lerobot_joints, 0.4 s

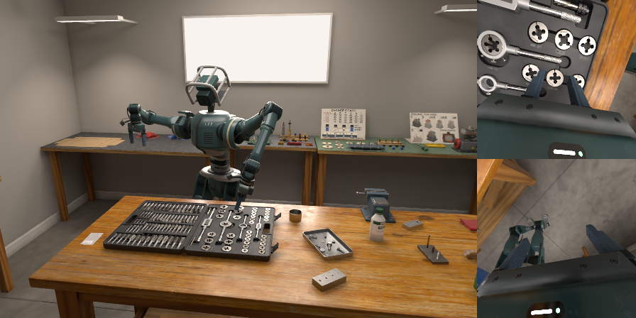R joints 136 88 -111 126 107 -109 41, 301 -368 241, 0 1 -100, 0 -100 -1, 110. L joints -20 125 -26 106 -28 35 -86, 358 451 65, 16 -28 -95, -87 -49 0, 45. Torso joints 453. Base. Camera 1553 1372 756, -76 -58 -29, -61 79 -1
{"right_j1.pos": 136.4, "right_j2.pos": 88.1, "right_j3.pos": -111.0, "right_j4.pos": 126.2, "right_j5.pos": 107.1, "right_j6.pos": -109.1, "right_j7.pos": 40.8, "right_grip.pos": 100, "left_j1.pos": -19.6, "left_j2.pos": 125.5, "left_j3.pos": -26.1, "left_j4.pos": 106.3, "left_j5.pos": -27.7, "left_j6.pos": 34.6, "left_j7.pos": -86.4, "left_grip.pos": 41, "t1.pos": 453.1, "forward.pos": 0.0, "left.pos": 0.0, "turn_left.pos": 0.0}

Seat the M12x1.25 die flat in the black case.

{"right_j1.pos": 136.4, "right_j2.pos": 88.1, "right_j3.pos": -111.0, "right_j4.pos": 126.2, "right_j5.pos": 107.1, "right_j6.pos": -109.1, "right_j7.pos": 40.9, "right_grip.pos": 100, "left_j1.pos": -23.5, "left_j2.pos": 124.5, "left_j3.pos": -24.7, "left_j4.pos": 105.4, "left_j5.pos": -26.8, "left_j6.pos": 32.4, "left_j7.pos": -88.0, "left_grip.pos": 41, "t1.pos": 452.8, "forward.pos": 0.1, "left.pos": -0.1, "turn_left.pos": 0.0}
